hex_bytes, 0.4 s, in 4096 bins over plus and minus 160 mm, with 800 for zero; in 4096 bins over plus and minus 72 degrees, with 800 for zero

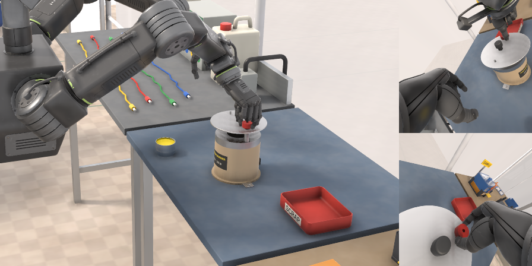R 137 670 1541, 0 100 0, 79 0 -61, 10, tips 13 23 104, 15 55 104, 5 37 60, -8 34 53, -18 33 49. L 34 618 1750, 0 100 0, -99 0 13, 25, tips 12 -13 104, 13 -66 105, 5 -36 63, -8 -34 55, -18 -33 50. Base. Camera 836, 1 41 91, 100 -2 0

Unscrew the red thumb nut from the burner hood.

80B8068078047FD4FDFFF8248267E98077E17ED8018017D98017FE7E18088017E08007FE801800800800B10800800800800800800800800800800800800800800800800800800
